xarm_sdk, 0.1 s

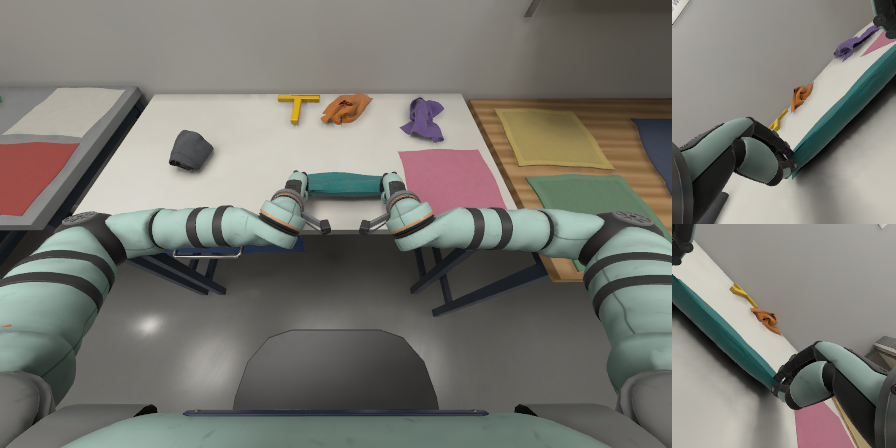R 504 -121 858, 42 0 -91, 91 -2 42, 0, tips 14 36 102, 18 48 104, 3 48 104. L 509 80 857, 42 -1 -91, -91 2 -42, 0, tips 14 -35 102, 18 -48 104, 4 -49 104. Base. Head 0 50. Camera 159 0 1306, 50 0 -87, 0 -100 0
right.set_servo_cartesian([503.8, -120.6, 857.7, 155.2, -0.2, 88.8])
right.set_gripper_position(0)
right.move_thumb(13.7, 36.4, 101.9)
right.move_index(17.7, 48.2, 104.2)
right.move_middle(3.1, 48.4, 104.1)
left.set_servo_cartesian([508.6, 80.3, 856.7, -155.0, 0.1, -91.2])
left.set_gripper_position(2)
left.move_thumb(13.9, -35.5, 102.3)
left.move_index(17.7, -47.5, 104.3)
left.move_middle(3.6, -49.1, 104.2)
base.move(0.0, 0.0, 0.0)
head.move(0.0, 50.0)

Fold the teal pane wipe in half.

right.set_servo_cartesian([491.2, -120.9, 847.8, 152.4, 0.0, 89.4])
right.move_thumb(14.5, 44.6, 98.7)
right.move_index(17.1, 41.0, 101.5)
right.move_middle(3.4, 46.3, 102.9)
left.set_servo_cartesian([493.8, 80.2, 846.1, -152.4, 0.1, -90.7])
left.set_gripper_position(0)
left.move_thumb(14.3, -44.4, 98.7)
left.move_index(17.2, -39.5, 101.2)
left.move_middle(3.8, -46.8, 102.8)
